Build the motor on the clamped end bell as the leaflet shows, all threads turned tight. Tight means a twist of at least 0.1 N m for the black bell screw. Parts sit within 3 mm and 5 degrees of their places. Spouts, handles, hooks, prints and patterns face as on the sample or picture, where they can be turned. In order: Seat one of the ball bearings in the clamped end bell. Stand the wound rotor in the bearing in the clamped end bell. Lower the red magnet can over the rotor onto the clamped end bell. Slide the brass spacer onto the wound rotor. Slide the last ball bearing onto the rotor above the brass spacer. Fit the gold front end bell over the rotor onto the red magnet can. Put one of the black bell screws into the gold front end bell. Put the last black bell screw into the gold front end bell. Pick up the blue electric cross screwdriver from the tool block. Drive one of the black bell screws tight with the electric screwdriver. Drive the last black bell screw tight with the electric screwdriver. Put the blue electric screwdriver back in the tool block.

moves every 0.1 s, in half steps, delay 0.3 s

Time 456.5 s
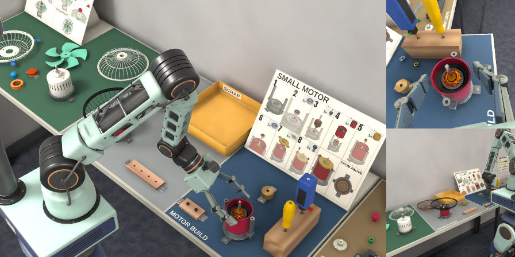C544 R531828502567568470460499409093e489698496

R505432504500508500494
R513436508500508500500
R521450512500508500486
R532474522500506500500
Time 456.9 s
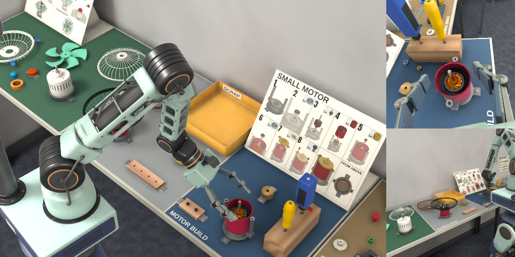C544 R532817503567567468457500410093e481688494

R543496526500506500485e515514504
R557516533499508498500e535538515
R568530543499510498476e545554527
R575548548499510498500e553572534
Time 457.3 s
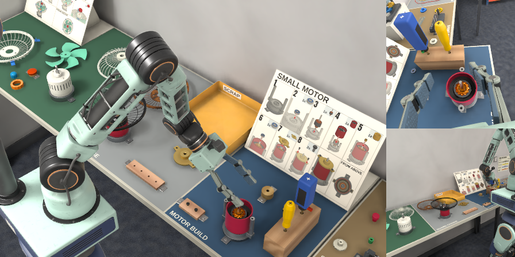C544 R538810507565567464452500412073e478686494

R575562548500508500479
R568572543500508500500
R562572540501506497488
R549568529501506497500
